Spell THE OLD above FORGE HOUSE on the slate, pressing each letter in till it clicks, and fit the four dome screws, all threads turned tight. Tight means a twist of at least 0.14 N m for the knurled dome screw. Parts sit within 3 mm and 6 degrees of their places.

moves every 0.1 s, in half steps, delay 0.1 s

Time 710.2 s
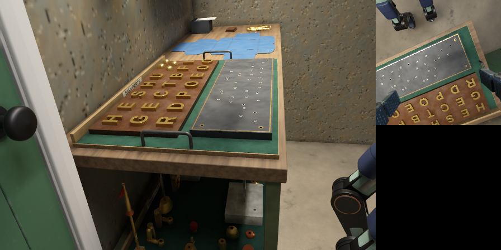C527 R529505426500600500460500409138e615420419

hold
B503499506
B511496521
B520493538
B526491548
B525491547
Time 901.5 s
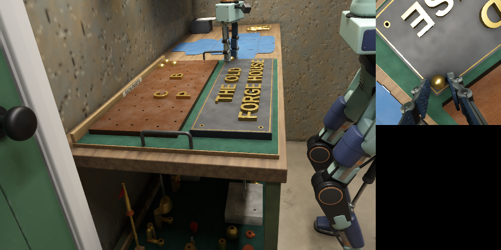C527 R533576534499600500445500417034e586438516

R500500500500392500500
R502500501500390500500
R502500501502390501500
R500500500502390501500
R501500498500390500500
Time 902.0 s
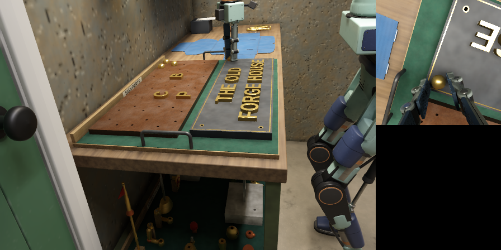C527 R533576534499600501544501410034e590439525

R500500500500392500500
R500500500500390500500e514512543
R500500500502390501500
R499502502502388501500
R500500500500392500500
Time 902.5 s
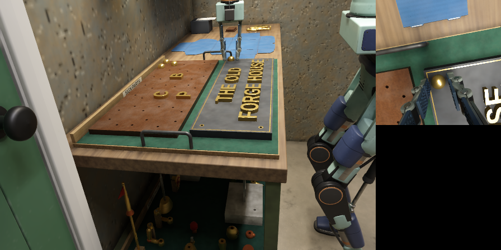C527 R533576534499600501600502493034e593441536

R500500500500392500500
R500500500502390501500
R500500500502390501500
R500500500500392500500
R499500502500420500500
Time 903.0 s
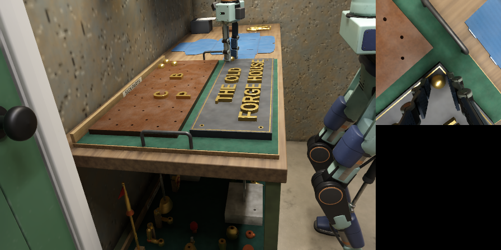C527 R533576534499600501558500582034e597446546

R500502500500452500482
R501500498500492500500
R501500498500528500500
R500500500500566500500
R500500500498592499500
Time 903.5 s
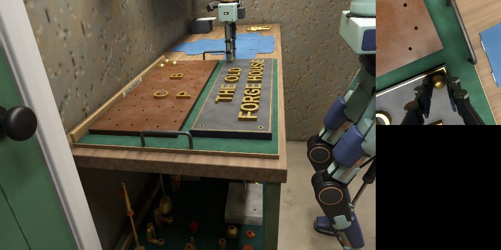C527 R533576534499600500546500589026e598448549

R500500500498604499500e490484469
R500500500500608500500
R500500500500608500500
R500500500498606499500
R500500500498604499500
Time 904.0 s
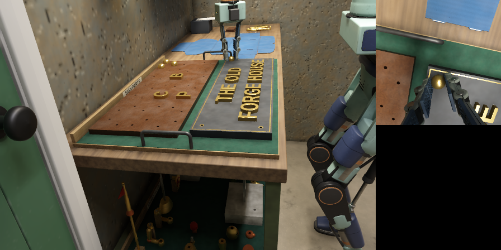C527 R533576534499600500598501521025e595443540

R500500500500608500500
R500500500500606500500
R500500500500606500500
R500500500500606500500
R500500500498606499500
